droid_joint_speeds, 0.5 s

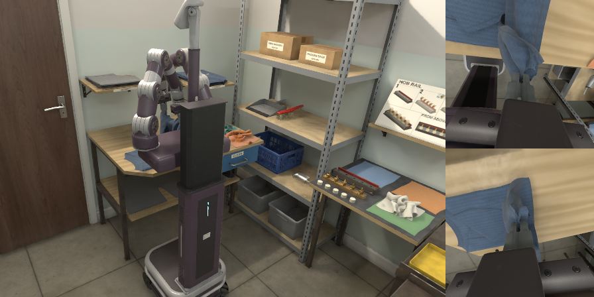R joints -10 33 -6 105 -8 49 15, 468 -137 1050, 0 -11 -99, 0 -99 11, 3. L joints -55 20 4 115 10 32 47, 265 -140 1051, 1 -19 -98, -1 -98 19, 4. Torso joints 749. Base. Camera -1248 823 1744, 69 -59 -43, -63 -78 6

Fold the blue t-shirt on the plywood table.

[-0.01, 0.00, 0.00, 0.00, 0.00, 0.00, 0.01, 1.00, 0.00, -0.01, 0.00, 0.01, 0.00, 0.00, 0.00, 0.94, 0.000, -0.002, -0.212, 0.000]
